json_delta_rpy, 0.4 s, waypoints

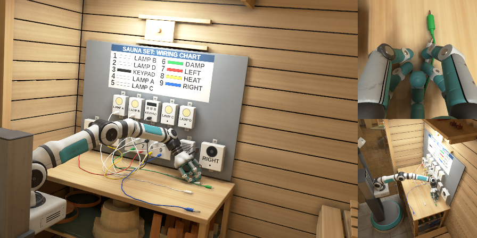R 740 -423 17, -4 -67 -74, -55 63 -54, 24, tips 0 -24 147, 24 -8 147, 9 11 145, 13 -17 93, -15 -5 147. Base. Camera -893 -927 609, 92 35 -17, 37 -92 11

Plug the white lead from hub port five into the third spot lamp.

{"arm": {"position": {"x": -7.8, "y": -15.9, "z": 23.7}, "rotation": {"roll": -0.5, "pitch": -1.4, "yaw": -0.5}, "grip": 0.16, "thumb": {"thumb_x": 0.0, "thumb_y": -0.1, "thumb_z": 0.0}, "index": {"index_x": 0.2, "index_y": 0.2, "index_z": 0.3}, "middle": {"middle_x": 1.2, "middle_y": 2.2, "middle_z": 1.7}, "ring": {"ring_x": 0.0, "ring_y": 0.0, "ring_z": 0.4}, "little": {"little_x": -0.1, "little_y": -0.1, "little_z": 0.0}}, "base": {"forward": -0.1, "left": 0.0, "turn_left": 0.0}}
